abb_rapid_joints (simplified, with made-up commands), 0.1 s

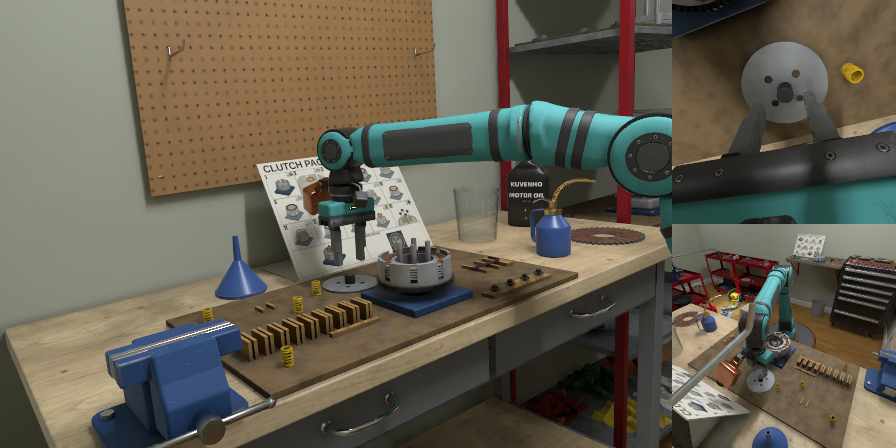R joints -15 22 70 0 87 24, 854 212 73, 2 1 -100, 16 99 1, 44. Camera 3 968 361, 75 -64 -19, -66 -75 -8
MoveAbsJ [-14.9,21.7,70.3,0.0,86.5,24.3], v10, fine, tool0;
g_MoveTo 43.9;

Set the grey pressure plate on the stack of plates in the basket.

MoveAbsJ [-15.0,22.5,69.2,-0.1,87.8,25.1], v50, fine, tool0;
